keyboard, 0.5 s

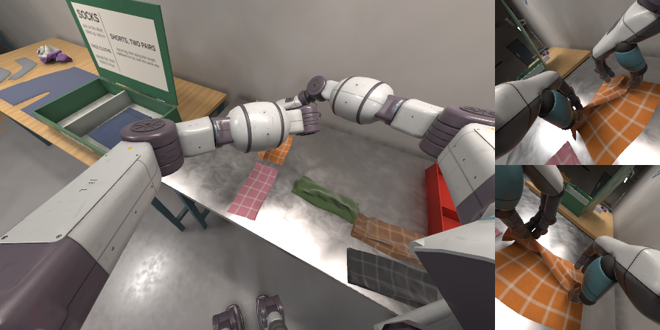R 158 613 696, -11 99 3, -94 -11 32, 50, tips 21 22 154, 30 93 155, 5 93 155. L 99 581 558, -10 99 9, 71 13 -69, 0, tips 23 -53 151, 30 -72 154, 6 -69 152. Base. Head -14 54. Camera 672, 0 81 58, 100 0 0

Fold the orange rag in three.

R> f9 s1 x1 L> r1
